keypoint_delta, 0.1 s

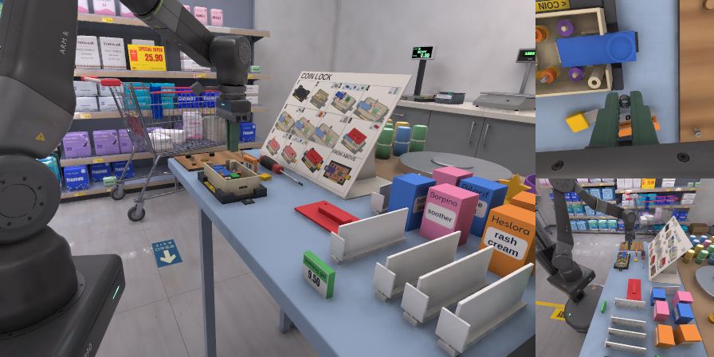R -86 190 784, 0 100 1, -48 -1 88, 10. Base. Camera 266, 1 33 94, 100 -3 0

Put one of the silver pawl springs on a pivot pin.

R513501452496499508506499491 B500500500
